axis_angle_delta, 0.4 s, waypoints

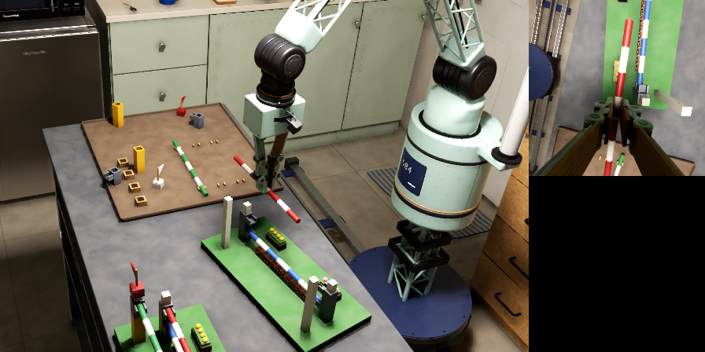R 761 183 179, 0 -1 -100, 99 14 0, 11. Base. Camera 1380 1344 1122, -38 -72 -58, -91 41 9

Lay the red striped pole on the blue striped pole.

position: 1.8 15.3 2.2; rotation: 0.23 -0.05 0.97 3.4; gripper: 0.0
base: 0.0 0.0 0.0
